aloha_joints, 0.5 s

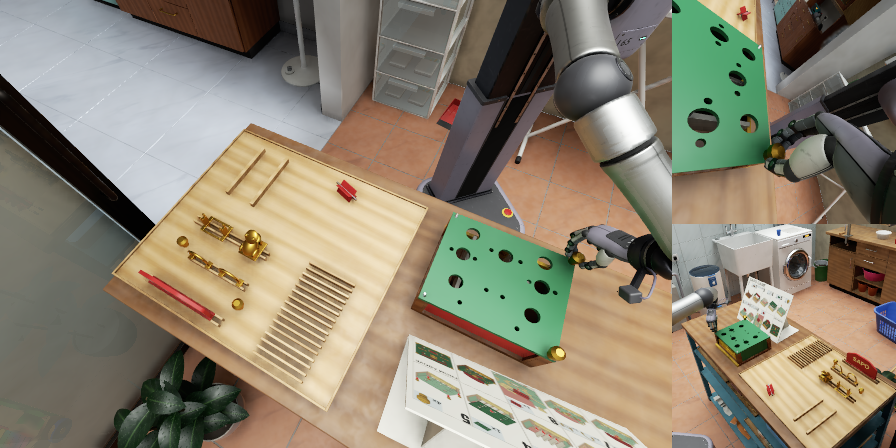R joints 96 36 57 64 120 101 17, 476 -240 120, 0 1 -100, -100 -8 0, 18, tips 12 23 104, 21 52 106, 6 54 105, -8 36 47. Torso joints 826. Base. Camera 605 -760 748, -47 11 -88, 27 96 -3
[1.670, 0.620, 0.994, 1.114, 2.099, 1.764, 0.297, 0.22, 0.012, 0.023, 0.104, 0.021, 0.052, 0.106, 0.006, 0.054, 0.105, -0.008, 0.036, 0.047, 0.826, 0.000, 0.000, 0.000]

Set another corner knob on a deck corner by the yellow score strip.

[1.670, 0.927, 1.055, 1.262, 2.429, 1.355, 1.200, 0.03, 0.015, 0.037, 0.101, 0.019, 0.043, 0.103, 0.005, 0.048, 0.103, -0.008, 0.037, 0.047, 0.826, 0.000, 0.000, 0.000]
